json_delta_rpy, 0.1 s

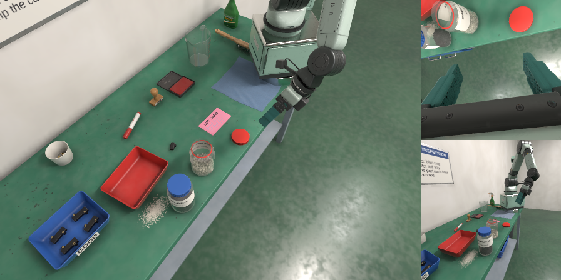R 433 -200 233, -1 -49 -87, -66 66 -36, 94. Camera 937 -465 889, -56 8 -83, 15 99 -1

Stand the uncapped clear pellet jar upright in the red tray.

{"arm": {"position": {"x": 2.7, "y": -19.6, "z": -14.2}, "rotation": {"roll": -4.4, "pitch": 3.8, "yaw": 4.6}}}
